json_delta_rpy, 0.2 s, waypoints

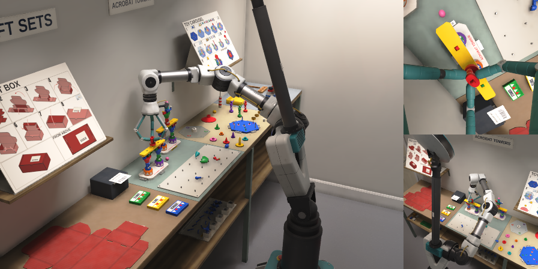R 696 48 130, -5 8 -100, -43 90 9, 16, tips 0 -14 167, 13 7 167, -13 7 167. Camera -229 1682 1002, 35 -84 -40, -92 -39 0

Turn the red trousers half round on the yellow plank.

{"arm": {"position": {"x": 0.2, "y": -0.5, "z": -4.4}, "rotation": {"roll": 0.1, "pitch": -0.1, "yaw": 0.4}, "grip": 0.00, "thumb": {"thumb_x": 0.0, "thumb_y": 2.8, "thumb_z": -1.5}, "index": {"index_x": -4.9, "index_y": -2.2, "index_z": -2.0}, "middle": {"middle_x": 4.0, "middle_y": -2.0, "middle_z": -1.9}}}
